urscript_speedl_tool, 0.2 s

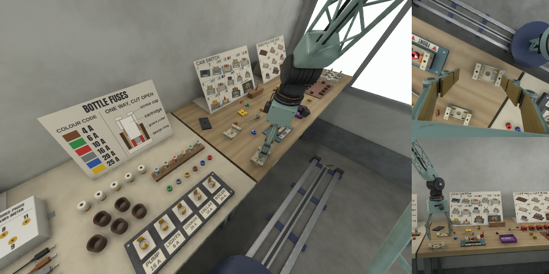R 281 520 453, 1 100 2, -49 2 -87, 120. Base. Camera 602, 0 72 69, 100 0 0

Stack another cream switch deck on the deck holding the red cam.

speedl(in_tool([-0.009, 0.087, 0.017, 0.02, 0.02, 0.50]), a=5)
rq_move(81)
set_base([0.000, 0.000, 0.00])
